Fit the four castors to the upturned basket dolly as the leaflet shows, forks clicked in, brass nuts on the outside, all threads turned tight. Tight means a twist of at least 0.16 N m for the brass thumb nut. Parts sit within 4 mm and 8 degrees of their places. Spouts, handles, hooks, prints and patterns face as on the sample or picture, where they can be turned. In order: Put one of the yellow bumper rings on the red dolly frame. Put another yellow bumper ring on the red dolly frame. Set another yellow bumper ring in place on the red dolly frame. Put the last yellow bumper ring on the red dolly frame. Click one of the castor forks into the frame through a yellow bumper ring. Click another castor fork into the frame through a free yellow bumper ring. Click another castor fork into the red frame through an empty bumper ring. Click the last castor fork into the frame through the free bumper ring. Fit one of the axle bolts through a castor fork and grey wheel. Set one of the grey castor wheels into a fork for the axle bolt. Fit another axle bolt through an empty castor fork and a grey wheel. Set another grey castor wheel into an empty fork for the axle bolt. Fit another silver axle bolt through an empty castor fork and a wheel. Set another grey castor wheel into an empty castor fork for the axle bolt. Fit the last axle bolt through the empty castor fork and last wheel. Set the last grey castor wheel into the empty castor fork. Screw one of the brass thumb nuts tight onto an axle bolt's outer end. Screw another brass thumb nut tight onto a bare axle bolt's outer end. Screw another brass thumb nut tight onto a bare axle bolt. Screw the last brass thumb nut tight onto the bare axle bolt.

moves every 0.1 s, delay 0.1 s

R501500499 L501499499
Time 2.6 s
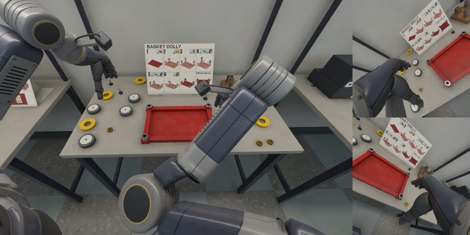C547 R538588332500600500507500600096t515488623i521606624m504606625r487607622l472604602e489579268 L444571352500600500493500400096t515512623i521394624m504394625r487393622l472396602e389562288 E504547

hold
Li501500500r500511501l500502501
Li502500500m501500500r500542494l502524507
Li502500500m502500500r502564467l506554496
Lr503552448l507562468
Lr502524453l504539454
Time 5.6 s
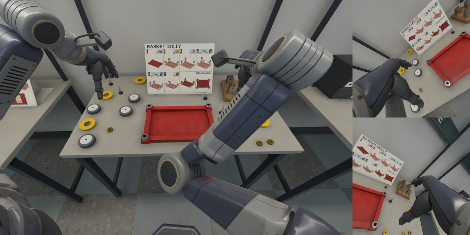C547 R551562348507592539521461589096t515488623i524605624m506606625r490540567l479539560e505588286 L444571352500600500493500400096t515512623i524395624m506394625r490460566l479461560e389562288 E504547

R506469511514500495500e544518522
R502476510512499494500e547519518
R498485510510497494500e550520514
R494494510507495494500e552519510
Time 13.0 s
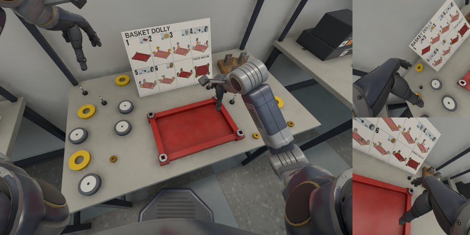C557 R542615348500600500500500600096t515488623i524605624m506606625r490540567l479539560e587613281 L436567351500600500500500400096t515512623i524395625m506394625r490460566l479461560e385559283 E500557

L495487529500497500500t500487503i500507501m500508500r500500499
L494486537500497500500t500503499i500497499m500500499r500500501
L492487543501496501500e518483522
L491492546501496501500i500496499e519486521
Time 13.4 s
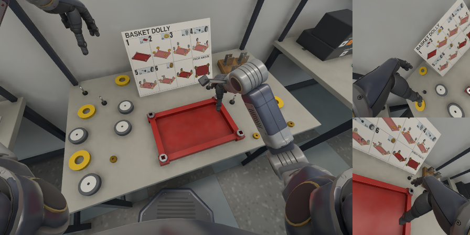C557 R542615348500600500500500600096t515488623i524605624m506606625r490540567l479539560e587613281 L434563361500600499503499400086t515503626i524403626m506400625r490460566l479461559e389554289 E500557

L491497546501496500500e520489520
L492507541501496500500
L493517535501496500500
L495530526501496500500
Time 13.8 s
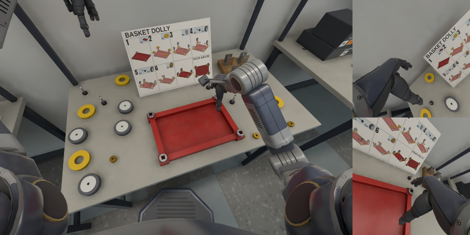C557 R542615348500600500500500600096t515488623i524605624m506606625r490540567l479539560e587613281 L429561383500600499510499400094t515508624i524399625m506398625r490460566l479461559e398549298 E500557

L496540518501496500500
L497546513501496500500e501523501
L498549511501496500500e501523501
L499549510501496501500e503525501
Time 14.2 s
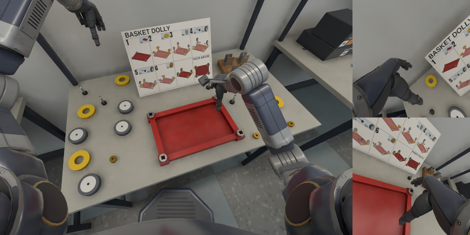C557 R542615348500600500500500600096t515488623i524605624m506606625r490540567l479539560e587613280 L427578393500600499516499401094t515508624i524399625m506398625r490460566l479461559e400557301 E500557

L499549510501496500500e505525502
L499549510500496500500e507523502
L498550509500496500500e509522504
L498549510501496500500e510522503
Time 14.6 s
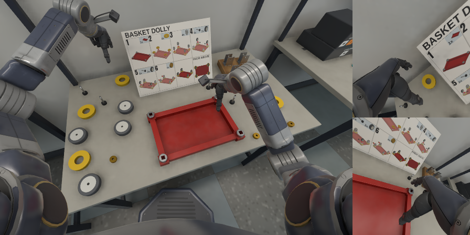C557 R542615348500600500500500600096t515488623i524605624m506606625r490540567l479539560e587613281 L427600398500600500522499402094t515508624i524399625m506398625r490460566l479461559e402567301 E500557

L498548510501496500500e512521504
L499548509501496500500e514519505
L499545508501496500500
L499539506500497501500
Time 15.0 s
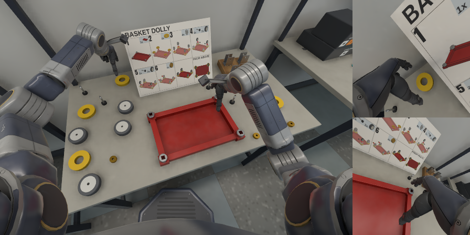C557 R542615348500600500500500600096t515488623i524605624m506606625r490540567l479539560e587613280 L426619402500600500527500404094t515508624i524399625m506398625r490460566l479461559e407576302 E500557

L499531504
L499520502501499500500
L500510500
L500503498
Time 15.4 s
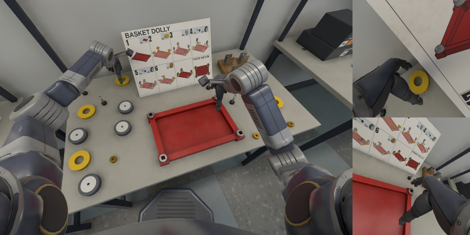C557 R542615348500600500500500600096t515488623i524605624m506606625r490540567l479539560e587613280 L425636405500600500530500405094t515508624i524399625m506398625r490460566l479461559e411582303 E500557

hold
L500499499
hold
hold
hold
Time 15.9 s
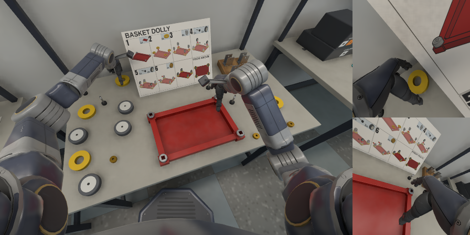C557 R542615348500600500500500600096t515488623i524605624m506606625r490540567l479539560e587613280 L425637405500600500531500405094t515508624i524399625m506398625r490460566l479461559e412582303 E500557

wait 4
L500498498
hold
hold
L501499498
hold
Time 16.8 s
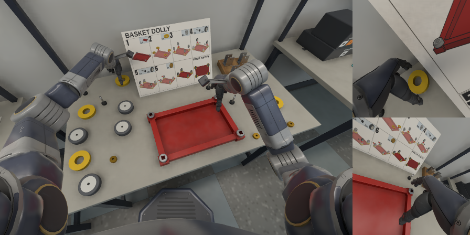C557 R542615348500600500500500600096t515488623i524605624m506606625r490540567l479539560e587613280 L425637405500600500531500405094t515508624i524399625m506398625r490460566l479461559e411582303 E500557

L500500499
L500503500
L500508501
L499514501
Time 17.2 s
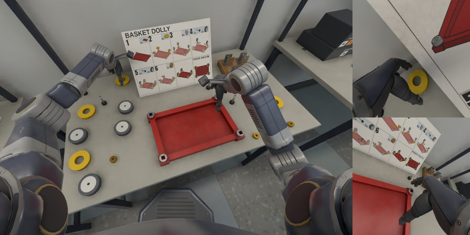C557 R542615348500600500500500600096t515488623i524605624m506606625r490540567l479539560e587613280 L425638405500600500531500405094t515508624i524399625m506398625r490460566l479461559e412583303 E500557

L499516501
L500513501500500500500
L500509499
hold
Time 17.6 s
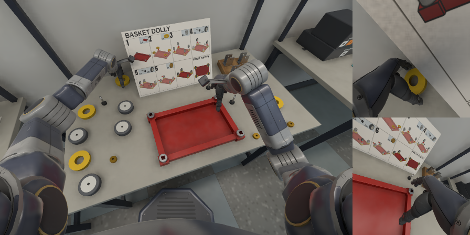C557 R542615348500600500500500600096t515488623i524605624m506606625r490540567l479539560e587613280 L425645406500600500531500405094t515508624i524399625m506398625r490460566l479461559e414585304 E500557

L500501498
hold
Lt500494500i500504500m500505500
L501499499i500505500m500506500
Lt500494500m500506500
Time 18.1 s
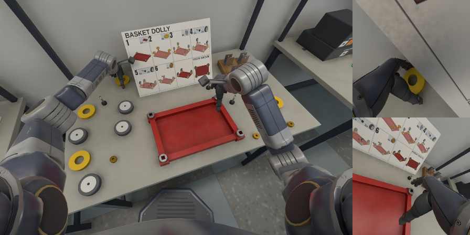C557 R542615348500600500500500600096t515488623i524605624m506606625r490540567l479539560e587613280 L425646406500600500531500405089t515505624i524402626m506401625r490460566l479461559e415585304 E500557

Lt500494500i500504500m500506500
Lt500494500i500505500m500506500
Lt500494500m500505500
Lt500494500i500504500m500505500
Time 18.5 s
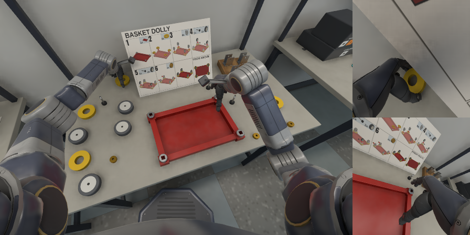C557 R542615348500600500500500600096t515488623i524605624m506606625r490540567l479539560e587613280 L425646406500600500531500405075t515497624i523407625m506408625r490460566l479461559e415585304 E500557

Lt500498500i500505500m501501500
Lt500499500
Lt500495500i500501500m500502500
Lt500485500i500504500m500506500r500499498l500500499
Lt501477499i499508500m499510499r500500497l501500497
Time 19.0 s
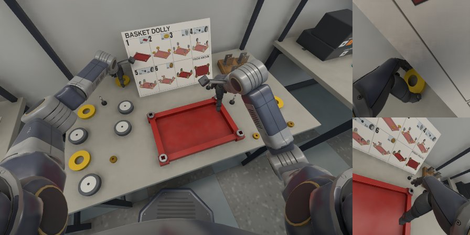C557 R542615348500600500500500600096t515488623i524605624m506606625r490540567l479539560e587613280 L425646406500600500531500405072t515497624i524411625m507409625r490460566l479461559e415585304 E500557

Lt501476498i499511500m500512499
Lt501476498i499512500m500513499r500500497
Lr500500497l501499498
Ll501500498
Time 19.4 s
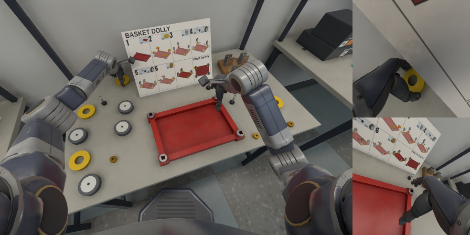C557 R542615348500600500500500600096t515488623i524605624m506606625r490540567l479539560e587613280 L425646406500600500531500405069t515494624i523410625m506410625r490460563l479461556e415585304 E500557

Lr500500497l500500498
R499499499t500504501i500496501m500496500 L500498499t502476498l500500498
R495499497500499500500t500506502i500494502m500497501r500500499 L500496499
R489498494500497500500t500523504i499486503m500488501r500500497l500500498 L501492498r500499497l500499498
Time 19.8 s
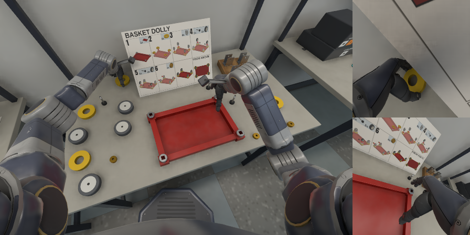C557 R542615348500600500500500600096t515490624i524603625m506604625r490540566l479539560e587613280 L425645406500600500531500405069t515494624i524410625m506410625r490460560l479460554e415585304 E500557

R478495490500495500500t500507502i500497501m500498500r500500499l501500500 L501484496500501500500e494493500
R468493486500493500500t500497499i500503499r500500501 L502478493e489491498
R459492482500491500500l500500501 L504472485500503500500
R453491480500490500500r500500501 L507470476500506500500t501476498r500499499l500499499
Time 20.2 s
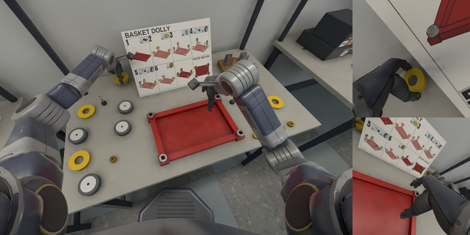C557 R531613343500600500491500600088t515497626i523599626m506601626r490540566l479539559e584612284 L425638404500600500529500404069t516494624i523410625m506410625r490459557l478459552e411583303 E500557

R451490479500489500500 L510468468500509500500
R452490479500489500500e479489522 L512468461500511500500
R452492480500489501500e477488521 L514468457499512500500r499499499
R452494480500489501500e473489519 L515468456499511499500
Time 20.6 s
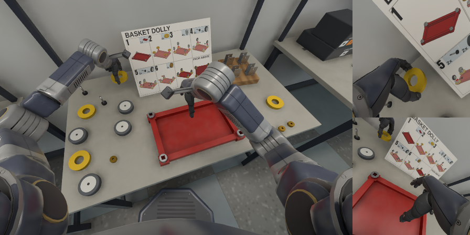C557 R512609336500600500477500597094t515493624i524602625m506601626r490540566l478539560e575608293 L429626392499600501518501402069t516494624i523410625m506410625r490458556l478459551e400582294 E500557

R452495479500489500500e470490517 L515468457499511499500
R451497479500489500500e469490515 L514468457499512500500
R451498479500490501500e469491512 L513469457500512500500e483491482
R452499479500490501500 L511470457500512500500
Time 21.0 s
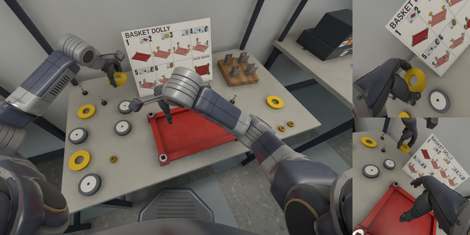C557 R488607326501600500459500591094t515493624i524602625m506601626r490540566l478539560e562604301 L436611371500600500499500400069t516494624i523410625m506410625r490458556l478458551e391581284 E500557

R452499479500489501500 L504474457499512500500
R452499480500489501500 L495480458499512500500
R452500480500489500500 L483488459499512500500e485502464
R451500479501489500500 L473494460499511499500e486507455
